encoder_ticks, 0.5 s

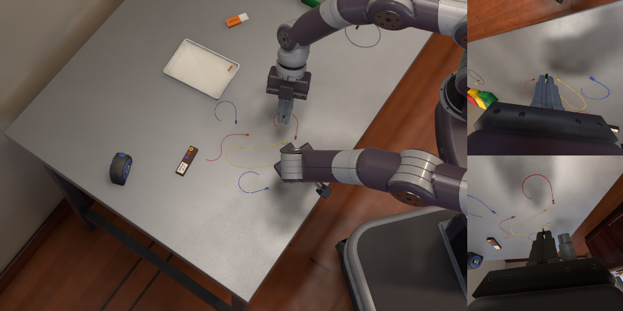R joints 34 21 62 63 38 47 -126, 431 -317 110, 17 43 -89, -89 45 5, 4. L joints -38 59 34 40 36 47 -58, 425 -217 63, -19 -40 -90, 91 27 -31, 4. Torso joints 780. Camera 726 368 1590, -9 -38 -92, -97 24 0
2433,2289,2752,2769,2484,2577,614,4,1617,2714,2437,2507,2457,2583,1391,4,780

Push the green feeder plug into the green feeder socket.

2460,2308,2707,2776,2712,2619,901,0,1646,2714,2418,2563,2642,2580,1752,0,780
